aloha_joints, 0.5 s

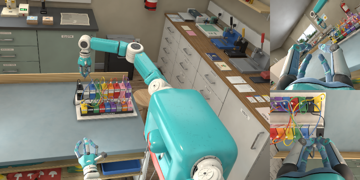R joints 41 97 -41 68 101 -93 30, 373 -675 226, -1 4 -100, 71 -70 -3, 2, tips 0 -6 122, 5 0 122, 0 10 123, -14 0 123. L joints 60 20 -84 82 -132 -33 -75, 416 -149 185, 8 -96 26, -100 -8 0, 30, tips 0 22 123, 22 0 123, 0 -22 123, -22 0 123. Torso joints 514. Base. Camera 511 751 1123, -26 -78 -56, -96 23 12
[1.051, 0.357, -1.470, 1.429, -2.297, -0.582, -1.310, 0.24, 0.000, 0.022, 0.123, 0.022, 0.000, 0.123, 0.000, -0.022, 0.123, -0.022, 0.000, 0.123, 0.720, 1.686, -0.707, 1.188, 1.767, -1.623, 0.519, 0.02, 0.000, -0.006, 0.122, 0.005, 0.000, 0.122, 0.000, 0.010, 0.123, -0.014, 0.000, 0.123, 0.514, 0.000, 0.000, 0.000]

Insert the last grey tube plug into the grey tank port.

[1.050, 0.357, -1.469, 1.430, -2.297, -0.582, -1.310, 0.24, 0.000, 0.022, 0.123, 0.021, 0.000, 0.123, 0.000, -0.022, 0.123, -0.021, 0.000, 0.123, 0.656, 1.621, -0.733, 0.995, 1.717, -1.526, 0.344, 0.00, 0.000, 0.027, 0.089, -0.035, 0.000, 0.072, 0.000, -0.033, 0.073, 0.030, 0.000, 0.074, 0.514, 0.000, 0.000, 0.000]
